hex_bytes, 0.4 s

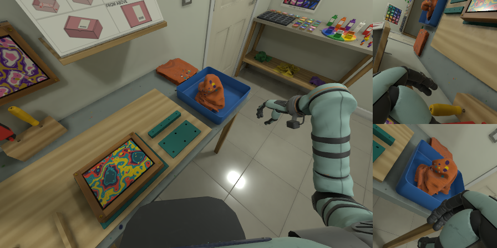R 302 417 321, 0 100 0, -41 0 91, 21, tips 13 23 105, 18 57 105, 4 56 105. L -621 319 219, -22 95 22, -74 -2 -67, 68, tips 13 1 105, 18 -79 106, 3 -80 105. Base. Camera 573, 1 82 58, 100 -1 0

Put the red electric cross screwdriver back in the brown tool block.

8007FB7FF800800800BC2800800800800800800800800800B8F7A66A780080080025B800800800800800800800800800800800800
